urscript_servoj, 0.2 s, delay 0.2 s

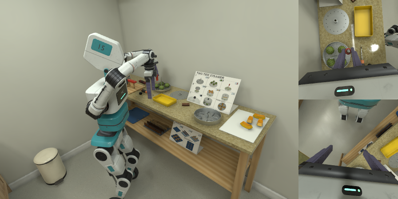R joints 139 13 -101 84 -43 97 -111, 372 -20 318, 0 0 -100, 0 100 0, 128. L joints 29 122 -44 71 140 -83 108, 289 661 202, 30 -20 -93, -53 -85 1, 23. Torso joints 371. Base. Camera 607 -1050 800, -22 87 -45, 98 20 -9
servoj([2.4286, 0.2276, -1.7584, 1.4640, -0.7488, 1.6937, -1.9343]) # right
rq_move(0) # right
servoj([0.5075, 2.1299, -0.7695, 1.2419, 2.4359, -1.4529, 1.8914]) # left
rq_move(208) # left
set_torso([0.371])
set_base([0.000, 0.000, 0.0000])

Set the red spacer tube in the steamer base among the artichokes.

servoj([2.4288, 0.2278, -1.7580, 1.4635, -0.7476, 1.6952, -1.9341]) # right
servoj([0.1368, 2.0326, -0.4994, 0.8129, 2.4442, -1.4678, 2.0944]) # left
rq_move(255) # left
set_base([0.000, 0.000, -0.0002])
